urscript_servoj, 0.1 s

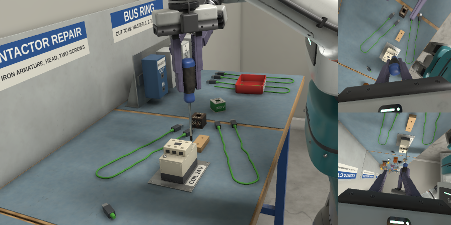R joints 103 77 -97 114 -33 50 119, 431 -145 259, 17 89 -43, -98 19 0, 55. L joints 123 12 -102 94 -58 84 16, 392 -1 216, 0 0 -100, -88 -48 0, 29. Torso joints 388. Base. Camera 218 734 478, 27 -88 -40, -96 -26 -7
servoj([1.7914, 1.3480, -1.6932, 1.9961, -0.5763, 0.8708, 2.0836]) # right
rq_move(146) # right
servoj([2.1510, 0.2100, -1.7871, 1.6473, -1.0050, 1.4643, 0.2705]) # left
rq_move(197) # left
set_torso([0.388])
set_base([0.000, 0.000, 0.0000])

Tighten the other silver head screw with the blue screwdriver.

servoj([2.2187, 0.1937, -1.8607, 1.6567, -0.9455, 1.4027, 0.7479]) # left
rq_move(255) # left
